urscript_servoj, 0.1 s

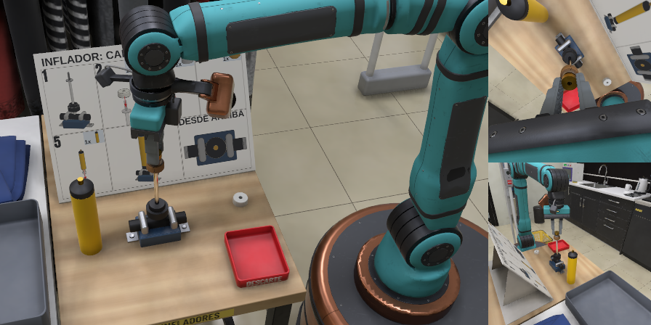R joints -13 2 93 0 84 -158, 668 136 999, 0 1 -100, -17 -99 -1, 22. Camera 587 946 1742, -7 -73 -69, -100 3 6
servoj([-0.2188, 0.0401, 1.6263, 0.0057, 1.4726, -2.7556])
rq_move(203)

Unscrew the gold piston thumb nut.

servoj([-0.2184, 0.0404, 1.6246, 0.0052, 1.4751, -2.7558])
rq_move(175)
